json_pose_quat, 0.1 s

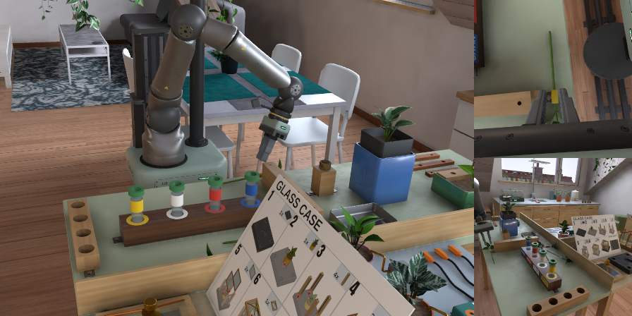R 330 241 74, 15 -42 -89, -98 2 -17, 19. Camera 1649 -369 711, -85 34 -41, 35 93 4
{"arm": {"position": [0.330, 0.241, 0.074], "rotation": [0.095, 0.666, -0.709, 0.210], "gripper": 0.019}}

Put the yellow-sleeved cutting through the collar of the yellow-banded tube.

{"arm": {"position": [0.331, 0.242, 0.069], "rotation": [0.094, 0.667, -0.709, 0.209]}}
